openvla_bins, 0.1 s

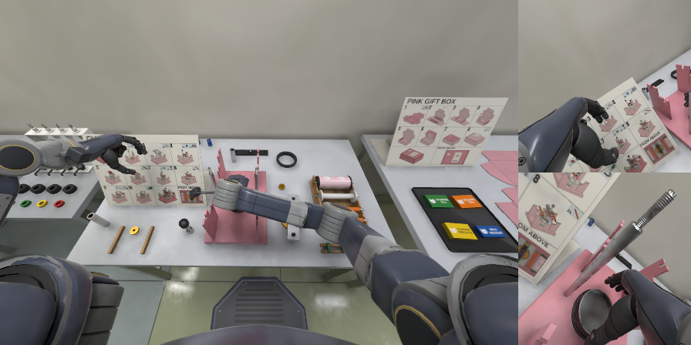R -92 89 677, 2 60 80, 0 -80 60, 96, tips 15 -10 124, 21 104 125, 4 105 126, -13 103 122, -27 98 106. L -375 -35 526, 21 44 87, -11 90 -43, 54, tips 15 -12 124, 24 -82 125, 6 -82 125, -10 -40 66, -21 -39 60. Base. Head 0 52. Camera 1413, 0 -61 -79

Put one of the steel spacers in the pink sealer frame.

129 117 113 128 128 128 255 128 128 128 128 128 128 128 128 128 128 128 128 128 131 126 113 139 133 123 131 121 119 128 123 127 128 131 127 128 129 127 128 128 127 127 128 127 128 128 128 128 128
